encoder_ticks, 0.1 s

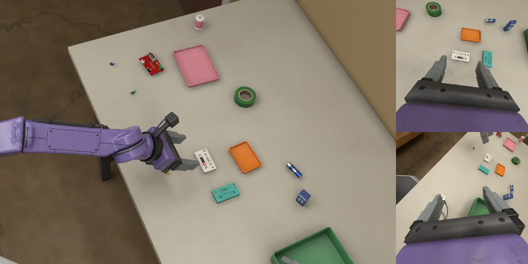R joints 135 83 43 99 122 74 -121, 508 -324 948, 25 75 -62, 93 1 38, 94. L joints 106 21 60 78 76 30 27, 701 17 897, 62 -42 -66, -56 -83 0, 70. Torso joints 655. Camera 45 -261 2127, 50 20 -85, 51 -85 10
3581,2991,2536,3175,3439,2891,672,94,3257,2292,2733,2938,2909,2389,2360,70,655

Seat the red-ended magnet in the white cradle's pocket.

done
